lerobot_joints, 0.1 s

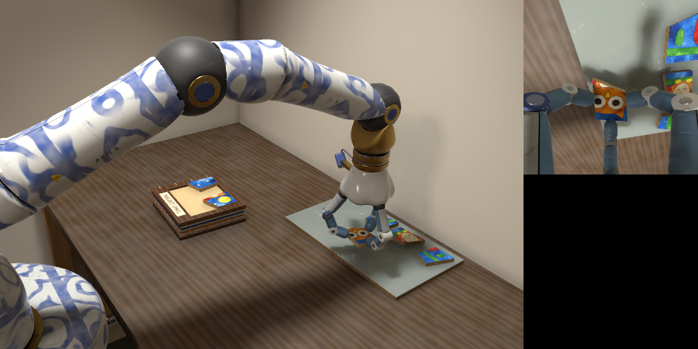R joints 11 57 9 57 -7 65 37, 674 -72 47, 2 2 -100, 76 -65 1, 41, tips 0 -31 133, 23 14 132, -23 13 132. Torso joints 532. Base. Camera 67 -632 596, 50 73 -46, 83 -56 1
{"j1.pos": 11.4, "j2.pos": 57.3, "j3.pos": 9.1, "j4.pos": 56.6, "j5.pos": -7.3, "j6.pos": 65.4, "j7.pos": 37.4, "grip.pos": 29, "thumb_x.pos": 0.0, "thumb_y.pos": -30.6, "thumb_z.pos": 132.8, "index_x.pos": 23.5, "index_y.pos": 14.5, "index_z.pos": 132.4, "middle_x.pos": -23.2, "middle_y.pos": 13.4, "middle_z.pos": 131.6, "t1.pos": 532.4, "forward.pos": 0.0, "left.pos": 0.0, "turn_left.pos": 0.0}

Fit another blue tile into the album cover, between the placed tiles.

{"j1.pos": 10.1, "j2.pos": 52.1, "j3.pos": 11.8, "j4.pos": 62.8, "j5.pos": -8.9, "j6.pos": 65.0, "j7.pos": 29.7, "grip.pos": 18, "thumb_x.pos": 0.0, "thumb_y.pos": -27.2, "thumb_z.pos": 131.3, "index_x.pos": 19.0, "index_y.pos": 10.0, "index_z.pos": 129.7, "middle_x.pos": -20.1, "middle_y.pos": 11.6, "middle_z.pos": 130.2, "t1.pos": 532.4, "forward.pos": 0.0, "left.pos": 0.0, "turn_left.pos": 0.0}
